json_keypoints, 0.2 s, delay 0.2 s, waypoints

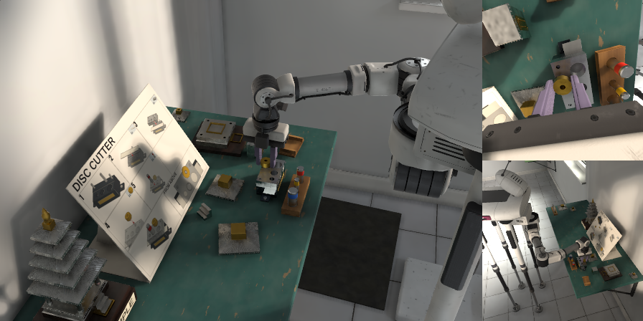R 667 -142 69, 0 0 -100, -97 -24 0, 28. Base. Camera 80 832 1021, 43 -63 -64, -84 -55 -3
{"arm": {"points": [666.6, -141.9, 188.8, 690.1, -136.2, 68.8, 643.2, -148.0, 68.8]}, "base": [0.0, 0.0, 0.000]}

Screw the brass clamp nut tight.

{"arm": {"points": [666.7, -141.4, 189.3, 679.2, -153.8, 69.4, 653.9, -129.2, 69.3]}, "base": [0.5, 0.0, 0.000]}
